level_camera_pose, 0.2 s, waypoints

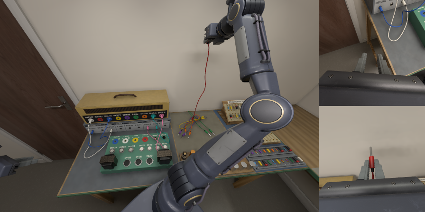R 250 106 637, -8 48 87, 100 0 9, 13. L -672 586 235, 20 80 56, 94 0 -33, 28. Base. Head -40 41. Camera 760, 0 66 75, 100 0 0
R563526409492548587600500509013 L332646309520580556594500467028 B500500500 E500500

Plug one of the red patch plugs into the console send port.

R563526409492548587600500509000
